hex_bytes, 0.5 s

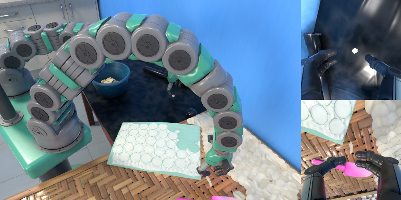R 231 708 412, 0 100 0, 97 0 24, 19, tips 0 -19 130, 12 17 131, -12 17 131. L 142 745 971, 11 98 16, -53 19 -83, 66, tips 0 42 141, 12 -41 142, -12 -41 143. Camera 794, 0 65 76, 100 0 0

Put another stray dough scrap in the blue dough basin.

7EE80C8F57FC80685DD8C8008008008008008008008008007FC8258025F080C80377F800800800800800800800800800
